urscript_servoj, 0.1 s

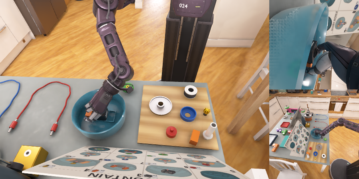R joints 88 30 -123 75 29 -64 51, 651 -275 897, 15 -75 -64, 98 20 0, 54, tips 13 6 104, 20 73 105, 5 73 105, -9 34 55, -18 33 49. Torso joints 677. Base. Camera 922 28 1433, -60 -25 -76, -32 95 -6
servoj([1.5333, 0.5276, -2.1447, 1.3015, 0.5049, -1.1096, 0.8967])
rq_move(85)
set_thumb([0.013, 0.006, 0.104])
set_index([0.020, 0.073, 0.105])
set_middle([0.005, 0.073, 0.105])
set_ring([-0.009, 0.034, 0.055])
set_little([-0.018, 0.033, 0.049])
set_torso([0.677])
set_base([0.000, 0.000, 0.0000])

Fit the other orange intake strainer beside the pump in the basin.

servoj([1.5741, 0.5916, -2.0937, 1.3353, 0.6093, -1.0325, 0.8440])
rq_move(84)
set_base([0.000, 0.000, 0.0002])
